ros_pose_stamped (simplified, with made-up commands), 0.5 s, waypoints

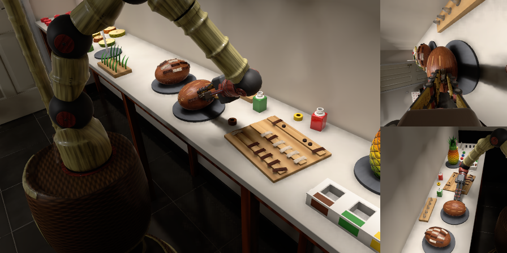R 500 31 946, -10 87 -49, 8 -48 -87, 18. Base. Camera 48 -921 1510, 30 77 -55, 90 -43 -11
pose: {position: {x: 0.4997, y: 0.0311, z: 0.9457}, orientation: {x: -0.861, y: -0.057, z: 0.022, w: 0.505}}
gripper: {position: 0.0180}
base: {forward: 0.0000, left: 0.0000, turn_left: 0.000}

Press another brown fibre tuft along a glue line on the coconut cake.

pose: {position: {x: 0.5122, y: -0.1445, z: 0.9530}, orientation: {x: -0.969, y: -0.031, z: 0.008, w: 0.246}}
base: {forward: 0.0000, left: -0.0001, turn_left: 0.000}
